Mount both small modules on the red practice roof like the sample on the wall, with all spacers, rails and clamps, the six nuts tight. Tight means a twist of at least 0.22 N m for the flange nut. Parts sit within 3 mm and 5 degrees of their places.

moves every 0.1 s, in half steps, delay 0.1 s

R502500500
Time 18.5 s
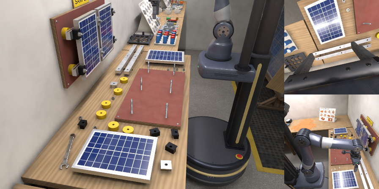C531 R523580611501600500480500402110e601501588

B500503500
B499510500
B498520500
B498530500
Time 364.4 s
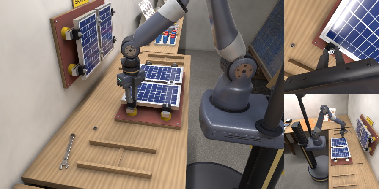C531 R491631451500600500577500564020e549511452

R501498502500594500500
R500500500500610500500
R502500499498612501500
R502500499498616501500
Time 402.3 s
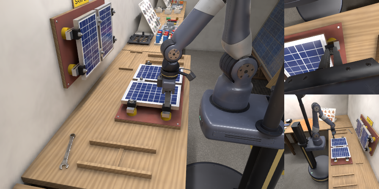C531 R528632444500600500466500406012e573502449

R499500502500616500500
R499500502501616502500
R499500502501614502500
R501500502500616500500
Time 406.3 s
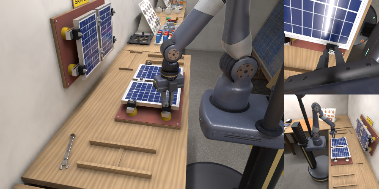C531 R528632444500600500586500552020e573502449

R501498502500434500500
hold
hold
R500500500501500502500
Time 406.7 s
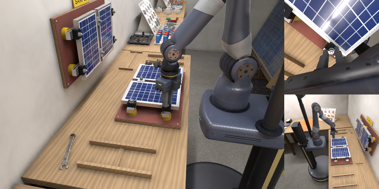C531 R528632444500600500567500574020e573502449

hold
R502500501500500500500
R502500501500500500480
R501498502500502500500
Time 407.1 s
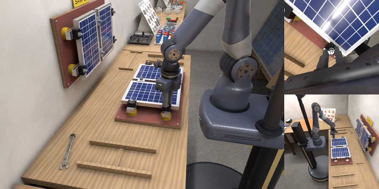C531 R528632444500600500567500574018e573502449

R500498500500512500500
R501498502500552500500
R501500502498592501500
R501500502498610501500
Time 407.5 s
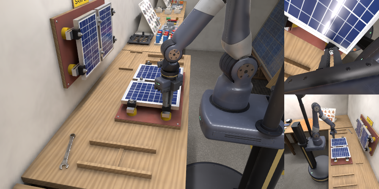C531 R528632444500600500589500545012e573502449

R501500502500616500500
R501500502500614500500
R501500502498616501500
R501500502498614501500
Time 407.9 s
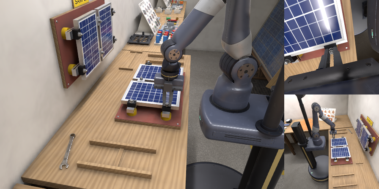C531 R528632444500600500592500460012e573502449

R501500502498614501500
R501498502498614501500
R501500502498616501500
R501500502498614501500
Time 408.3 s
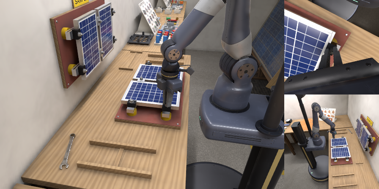C531 R528632444500600500529500404012e573502449

R501500502498614501500
R501500502498616501500
R501500502498616501500
R501500502500614500500
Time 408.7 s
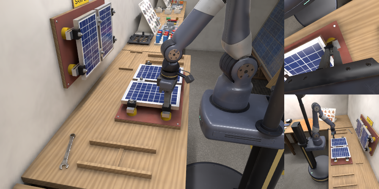C531 R528632444500600500446500416012e573502449

R501500502500614500500
R501500502498614501500
R501500502498616501500
R501500502498614501500
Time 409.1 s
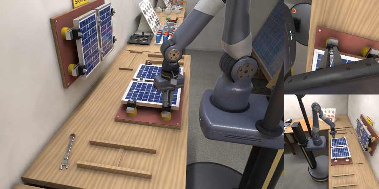C531 R528632444500600500401500487012e573502449

R501500502498614501500
R501500502500614500500
R501500502500614500500
R501500502500614500500
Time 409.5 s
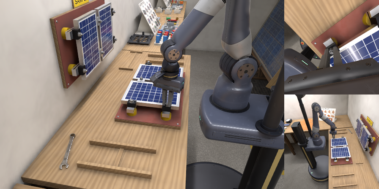C531 R528632444500600500425500566012e573502449

R501498502498608501500
R501498502498566501500
R501498502500524500500
R501498502500504500500
